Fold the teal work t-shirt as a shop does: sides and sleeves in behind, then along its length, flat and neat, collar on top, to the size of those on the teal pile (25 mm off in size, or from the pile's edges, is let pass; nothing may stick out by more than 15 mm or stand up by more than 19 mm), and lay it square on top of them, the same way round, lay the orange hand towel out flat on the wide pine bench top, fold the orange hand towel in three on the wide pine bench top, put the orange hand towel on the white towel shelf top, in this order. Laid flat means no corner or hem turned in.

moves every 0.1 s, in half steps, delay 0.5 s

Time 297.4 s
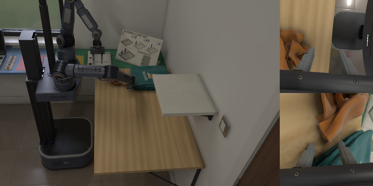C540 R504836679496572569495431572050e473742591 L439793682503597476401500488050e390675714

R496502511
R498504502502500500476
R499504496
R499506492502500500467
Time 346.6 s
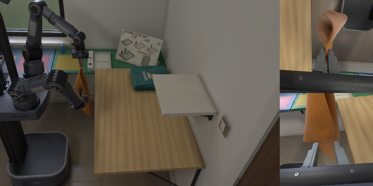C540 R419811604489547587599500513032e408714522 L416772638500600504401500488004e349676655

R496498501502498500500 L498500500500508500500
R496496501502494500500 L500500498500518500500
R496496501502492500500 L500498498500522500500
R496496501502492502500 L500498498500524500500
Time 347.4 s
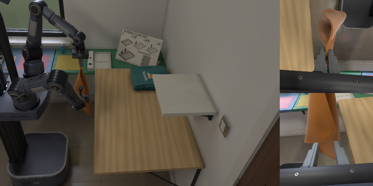C540 R419811604486546588599500516032e408714523 L416772638500600504400500498004e350676655

R494496501502490500500 L502498498500534500500
R494496501502490500500 L502498498500534500500
R492498503504488501500 L502498498498536500500
R490498504504488501503 L500498498498536500500
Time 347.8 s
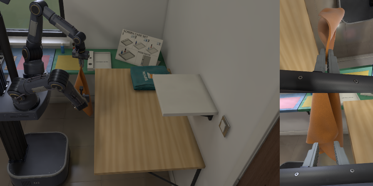C540 R418810604479544587597500523032e409715524 L417772637501600504402500520004e350676656

R492498503504488501500 L500498498500536500500
R493496505504488501500 L499498496500538500500
R491498506504488501500 L502500498500536500500
R491498506504488501500 L502500498500536500500
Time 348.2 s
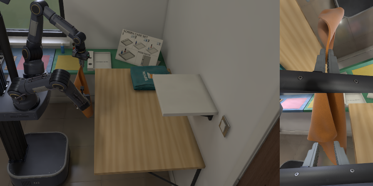C540 R417810604472542586595500531032e411716526 L418772637501600503411500546004e351676658

R491498506504488501500 L500498498500536500500
R489498508504490501500 L500498498500534500500
R488500512502490502500 L500498498500532500500
R488500516502488502500 L500498498500530500500
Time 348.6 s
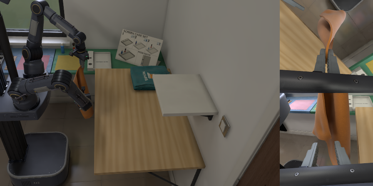C540 R416810605463538585592500540035e412718528 L418772636502600503427500568004e351677659

R487500520504490501500 L498498498500520500500
R487500520504490501500 L498498498500512500500
R487502518502492502500 L498498498500508498500
R487502518502492502500 L500500498498508498500
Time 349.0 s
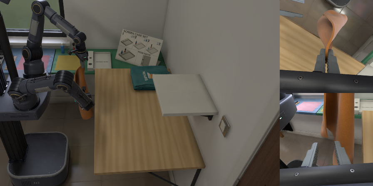C540 R414810607456536582588500547035e414720530 L419772636503600502448499585004e352677660

R489500518502492502500 L498500498498506500500
R490500516502494502500 L498498498500506500500
R493500509
R496500503 L498498500
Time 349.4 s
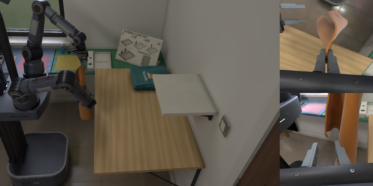C540 R411810611449533579584500554035e416723534 L419772635503600502458500591004e352677661

hold
hold
hold
hold
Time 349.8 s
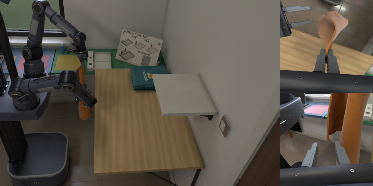C540 R410810615445531578582500558035e418725537 L419772635504600501462500593004e352677661

hold
hold
hold
hold
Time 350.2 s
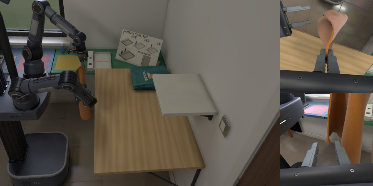C540 R410811615445531578582500558035e418725537 L419772635504600501462500593004e352677661

hold
hold
hold
hold
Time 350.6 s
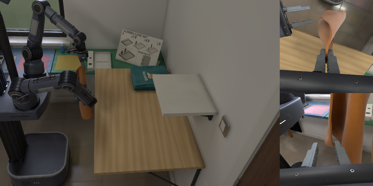C540 R410811614445531578582500557035e418725537 L419772635503600501462500593004e352677661

hold
hold
hold
hold
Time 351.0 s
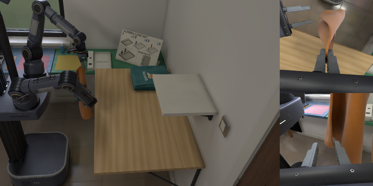C540 R410811614445531578582500557035e418725537 L419772635503600501462500593004e352677661

hold
hold
hold
hold
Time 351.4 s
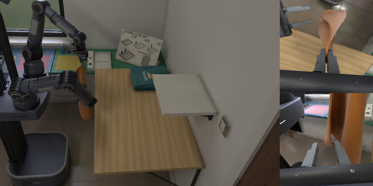C540 R410811614445531578582500557035e418725537 L419772635503600501462500593004e352677661

hold
hold
hold
hold
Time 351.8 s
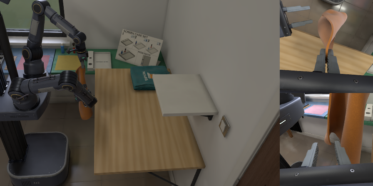C540 R410811614445531578582500557035e418725537 L419772635503600501462500593004e352677661

hold
hold
hold
hold
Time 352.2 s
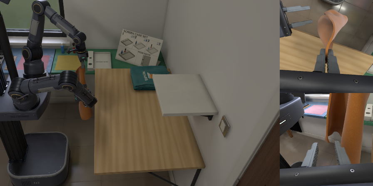C540 R410811614445531578582500557035e418725537 L419772635503600501462500593004e352677661

hold
hold
hold
hold
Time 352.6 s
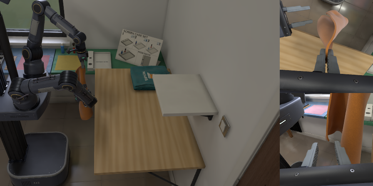C540 R410811614445531578582500557035e418725537 L419772635503600501462500593004e352677661

hold
hold
hold
hold
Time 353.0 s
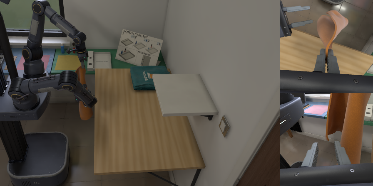C540 R410811614445531578582500557035e418725537 L419772635503600501462500593004e352677661

hold
hold
hold
hold
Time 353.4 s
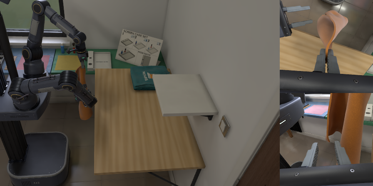C540 R410811614445531578582500557035e418725537 L419772635503600501462500593004e352677661

hold
hold
hold
hold
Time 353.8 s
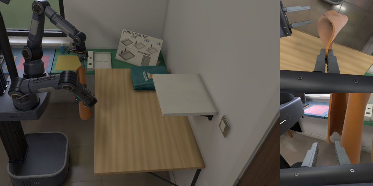C540 R410811614445531578582500557035e418725537 L419772635503600501462500593004e352677661

hold
hold
hold
hold
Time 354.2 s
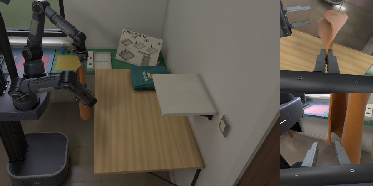C540 R410811614445531578582500557035e418725537 L419772635503600501462500593004e352677661

hold
hold
hold
hold
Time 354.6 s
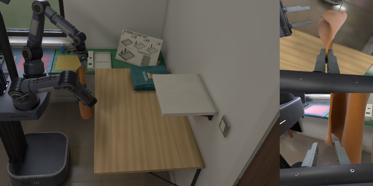C540 R410811614445531578582500557035e418725537 L419772635503600501462500593004e352677661

hold
hold
R496506511
R494514523
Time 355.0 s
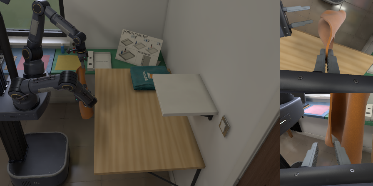C540 R410811614445531578582500557035e418725537 L419772635503600501462500593004e352677661

R491520534
R488520536
R481518535
R479516532
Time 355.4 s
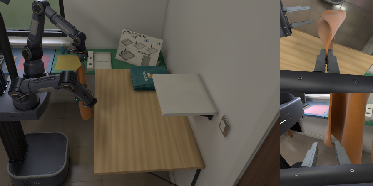C540 R410811615445531578582500557035e418725537 L419772635504600501462500593004e352677661

R476514528
R479508522
R484504513
hold
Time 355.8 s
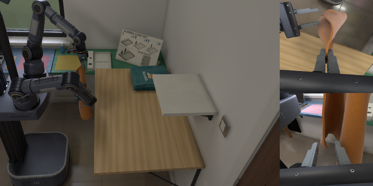C540 R407815623445531578582500558035e420730542 L419772635503600501462500593004e352677661

hold
hold
hold
hold
